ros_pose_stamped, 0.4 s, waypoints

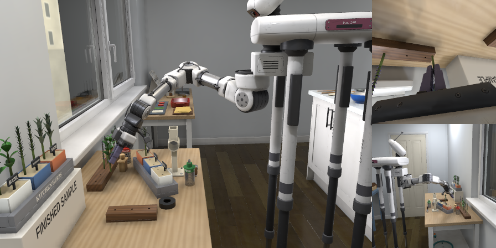R 772 170 117, 45 35 -82, -62 79 0, 5. Base. Camera 320 1207 539, 15 -96 -25, -99 -15 -3
pose: {position: {x: 0.7721, y: 0.1698, z: 0.1165}, orientation: {x: -0.313, y: 0.900, z: 0.097, w: 0.286}}
gripper: {position: 0.0046}
base: {forward: 0.0000, left: 0.0000, turn_left: 0.000}

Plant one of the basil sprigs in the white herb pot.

pose: {position: {x: 0.7123, y: 0.2008, z: 0.1316}, orientation: {x: -0.560, y: 0.771, z: 0.177, w: 0.246}}
gripper: {position: 0.0064}
base: {forward: -0.0002, left: -0.0002, turn_left: 0.000}
